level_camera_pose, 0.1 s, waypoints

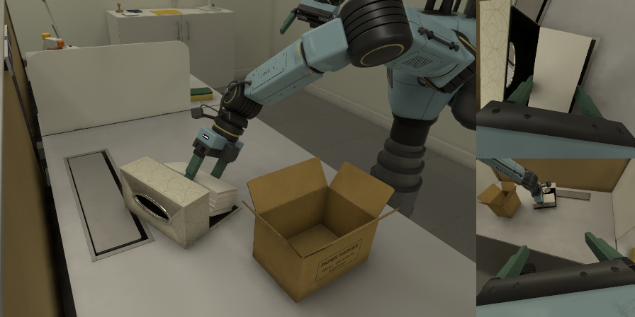R 193 196 1100, -55 57 -62, -80 -14 58, 110. L -75 443 661, -45 85 -27, 55 50 67, 76. Camera 1244, 1 50 87, 100 -3 0
R548549525445557438420486558110 L481611415455585473555550567076

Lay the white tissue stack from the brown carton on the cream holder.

L481611415455585473555550567081
